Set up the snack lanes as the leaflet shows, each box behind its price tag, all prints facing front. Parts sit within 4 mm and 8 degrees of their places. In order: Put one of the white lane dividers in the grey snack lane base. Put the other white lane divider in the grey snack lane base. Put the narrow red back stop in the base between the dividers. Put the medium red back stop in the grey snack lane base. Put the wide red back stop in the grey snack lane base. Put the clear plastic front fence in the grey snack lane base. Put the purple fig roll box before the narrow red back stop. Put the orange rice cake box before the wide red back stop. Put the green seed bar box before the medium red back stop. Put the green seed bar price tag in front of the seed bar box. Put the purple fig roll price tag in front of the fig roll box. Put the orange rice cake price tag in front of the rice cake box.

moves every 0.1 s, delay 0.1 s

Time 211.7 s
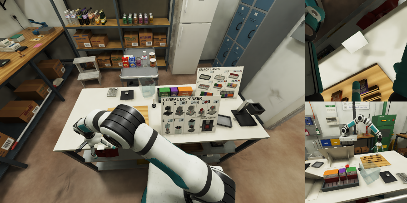C549 R408703330500600501493499600154t500418647i613463629m551570647r449569647l391465633e480576295

R502499495507500501500t500507500m494492500r506492500
R502499492510500501500t500505500m494492500r506491500
R502500490512500500500t500504500m494491500r506491500
R501501489513500501500t500504500m494491500r506491500
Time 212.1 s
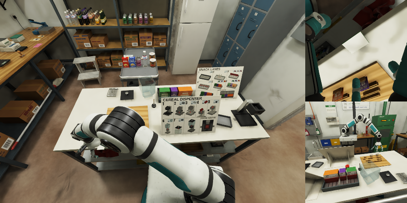C549 R408703328499599516493484599128t500428647i613463629m542558647r458558647l391465633e480573289

R502501489514500501500t500505500m494491500r507491500
R502502489515500501500t500506500m493491500r507491500
R502503489515500501500t500507500m493491500r507491500
R502504489514500501500t500508500m493491500r507491500
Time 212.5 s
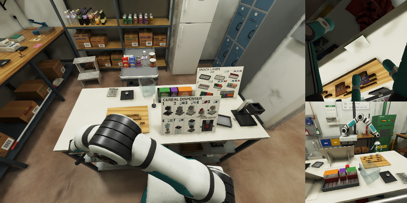C549 R408704324497594534493466594109t500434647i613463629m536549647r465549647l391465633e479571284

R502504490514500501500t500508500m493491500r507491500
R502505491514500501500t500508500m493491500r507490500
R502505491515500501500t500508500m493490500r507490500
R502506491515500501500t500509500m493490500r507490500
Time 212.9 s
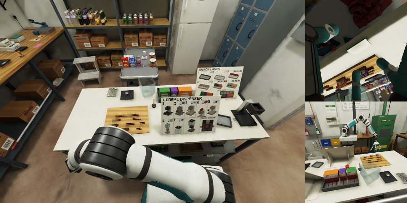C549 R409706320496583555494444583082t500445647i613463629m527537647r474536647l391465633e475574275

R501506491514500501500t500510500m493490500r507490500
R502506492514500501500t500511500m493490500r507490500
R502506494515500501500t500511500m493490500r507490500
R502507495515500501500t500511499m493490499r507490499
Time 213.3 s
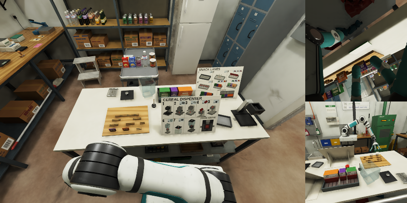C549 R409709318495571570495430571058t500456647i613463629m520527647r481527647l391465633e471579270

R501507495514500501500t500511499m493490499r507490499
R501506495514500501500t500511500m493490500r507491500
R501506497515500501500t500511500m497496500r503496500
R502506498515500501500t500511500m497496500r503496500
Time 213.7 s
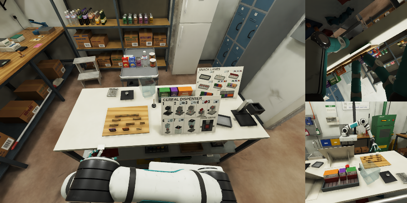C549 R409711316494552585496414552029t500471647i613463629m511515647r489515647l391465633e465591263

R502506500514500501500t500511500
R501505500513499501500t500502499m497497499r502497499
R501504501513499501500t500510494i496501503m493490494r507490494l498499498
R501503502511500501500t500502500i501500500m500499500r500499500l496498496
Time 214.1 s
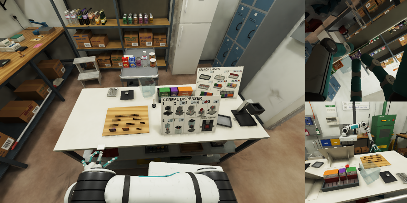C549 R409713316492536593497407536019t500479646i613463629m509513647r491513646l391465633e463600260

R501503502508500501500r499502501
R501501502505500500500t500499503
R501500502503500500500t500501499i500500501m499499499r501499499
R502500501502500500500t500510494i495502505m494493495r505493495l499500500
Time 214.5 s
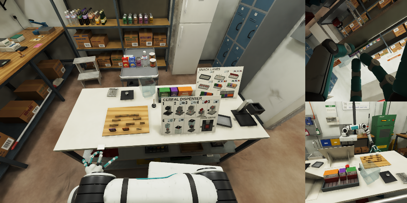C549 R409714317492525596498403525016t500482646i613463629m509512646r491512646l390464632e462607259

Rt500501500i499500500m500501500r499501500l496499496
Rr498503502l497499497
Rt500496504i503499497
hold
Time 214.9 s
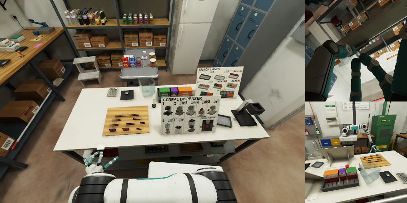C549 R409714317492524597498403524014t500485645i609464632m509511646r491512646l388463629e461608259

hold
R500499501
R500499502
hold
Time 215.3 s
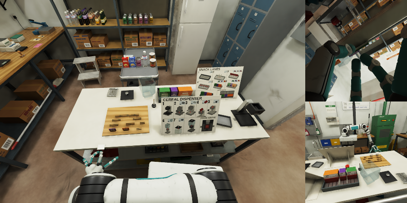C549 R409714317492524597498403524016t500484647i611464631m509512646r491513647l387463629e461608259

hold
hold
R501499503
R501499507
R500499513
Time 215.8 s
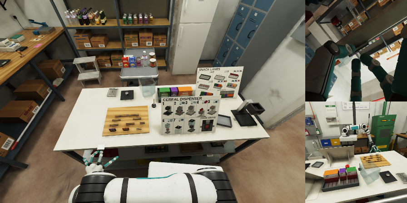C549 R409714319492524597498403524016t500484647i611464631m509512646r491513647l387463629e461609259

R499499517
R500499515
R500499510
hold
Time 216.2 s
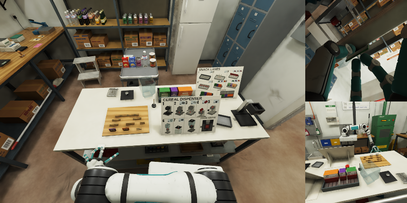C549 R408714325492524597498403524016t500484647i611464631m509512646r491513647l387463629e461609263

hold
R502499500
hold
Rt500502500m499499501r501499500
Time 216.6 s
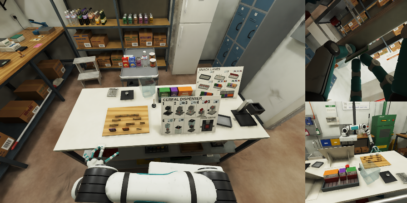C549 R408714325492524597498403524016t500484647i611464631m509512646r491513647l387463629e461609264

Rt500506500m497497501r503496500
Rm497496500
Rt500506500m496495500r503496500
Rt500506500m496495500r503495500
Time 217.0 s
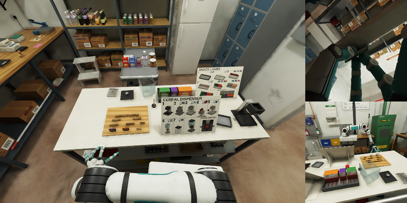C549 R408714325492524597498403524008t500489647i611464631m507510647r493510647l387463629e461609264

Rt500506500m495494501r504495500
Rt500501499m496495501r505494501
Rt500507495i501500499m495493494r505495495l502501502
Rt500514490i498501502m491489489r508490490l506502505
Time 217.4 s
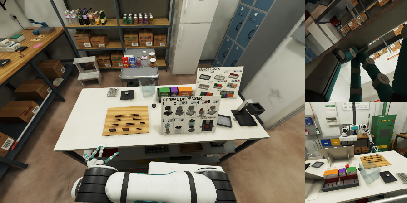C549 R408714325492524597498403524004t500491648i611464631m506508651r493508650l387463629e461609264

Rt500519488i495502505m489486486r510487487
Rt500517489i493502506r510488489l506502505
Rt500515490i493502506m490486489l506502505
Ri494502505l506502505
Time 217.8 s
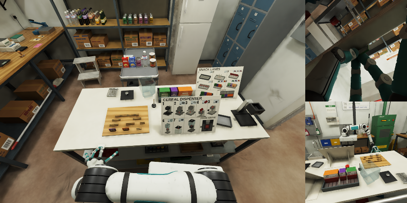C549 R408714325492524597498403524002t500494646i606466636m506508648r494508647l393465634e461609264

Rl506502504
Ri497501502l506502504
R501499500l506502504
R501495500l507502504
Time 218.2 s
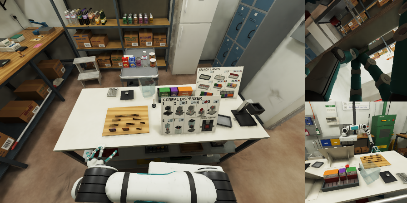C549 R408714325492524597498403524002t500494646i599468640m506508648r494508647l401468640e461609264

R501491499l507502504
R501484499498500500500
R501477501496500500500m489486489l505502502
R502474505491500500500
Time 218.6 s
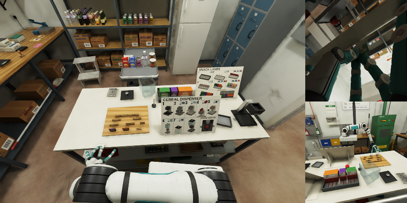C549 R408708325492527596498404527001t500494645i597469642m506508648r494508647l408470644e463601264

R503475508487500499500
R505477510484500499500
R508480512483499500500
R511483513482499500500
